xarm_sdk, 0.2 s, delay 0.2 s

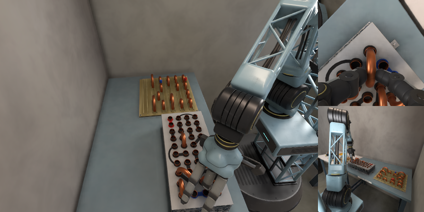R 527 413 138, 5 5 -100, 69 72 7, 10, tips 0 -17 175, 30 98 175, 0 16 178, -30 107 171. Base. Camera 684 685 694, -1 -75 -66, -100 6 -5
arm.set_servo_cartesian([526.8, 412.5, 138.2, 175.9, 0.4, 135.9])
arm.set_gripper_position(54)
arm.move_thumb(0.0, -17.5, 175.3)
arm.move_index(30.3, 98.2, 175.2)
arm.move_middle(0.0, 15.5, 178.3)
arm.move_ring(-30.3, 107.5, 170.6)
base.move(0.0, 0.0, 0.0)

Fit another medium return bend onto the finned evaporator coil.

arm.set_servo_cartesian([528.1, 410.7, 155.0, 176.0, 0.5, 135.9])
arm.set_gripper_position(71)
arm.move_thumb(0.0, -19.2, 174.6)
arm.move_index(30.3, 97.8, 175.4)
arm.move_middle(0.0, 17.1, 177.6)
arm.move_ring(-30.3, 107.4, 170.9)
